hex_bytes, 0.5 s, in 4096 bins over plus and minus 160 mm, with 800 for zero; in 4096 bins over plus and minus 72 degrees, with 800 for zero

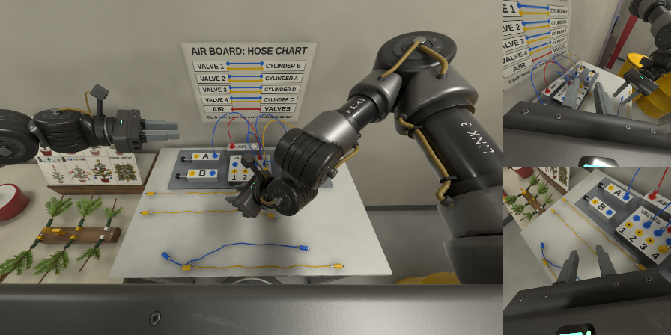R -48 443 243, -60 71 36, 52 1 85, 34. L -203 307 355, 90 28 32, 34 -1 -94, 28. Base. Head 0 53. Camera 649, 0 80 61, 100 0 0

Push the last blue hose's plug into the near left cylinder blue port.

7FD7F8800800800800B207FD7FA7F7800800800BFF800800974800800
